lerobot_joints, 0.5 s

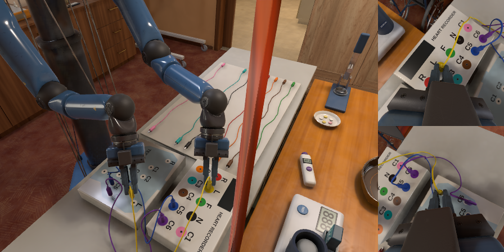R joints -20 23 86 -27 -86 47, 649 -113 93, 50 -29 -82, -51 -86 0, 12. L joints -4 42 51 24 -67 -45, 760 79 81, 41 -41 -82, -71 -71 0, 12. Torso joints 682. Base. Camera 1070 -243 677, -59 47 -66, 64 77 -1
{"right_j1.pos": -20.2, "right_j2.pos": 23.0, "right_j3.pos": 86.0, "right_j4.pos": -26.6, "right_j5.pos": -85.5, "right_j6.pos": 47.0, "right_grip.pos": 12, "left_j1.pos": -4.5, "left_j2.pos": 42.3, "left_j3.pos": 50.9, "left_j4.pos": 24.1, "left_j5.pos": -66.8, "left_j6.pos": -44.9, "left_grip.pos": 12, "t1.pos": 681.7, "forward.pos": 0.0, "left.pos": 0.0, "turn_left.pos": 0.0}

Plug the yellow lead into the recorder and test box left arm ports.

{"right_j1.pos": -20.1, "right_j2.pos": 23.0, "right_j3.pos": 85.2, "right_j4.pos": -26.6, "right_j5.pos": -84.7, "right_j6.pos": 47.3, "right_grip.pos": 0, "left_j1.pos": -4.5, "left_j2.pos": 42.5, "left_j3.pos": 50.3, "left_j4.pos": 23.9, "left_j5.pos": -66.6, "left_j6.pos": -45.0, "left_grip.pos": 0, "t1.pos": 681.6, "forward.pos": 0.0, "left.pos": 0.0, "turn_left.pos": 0.0}
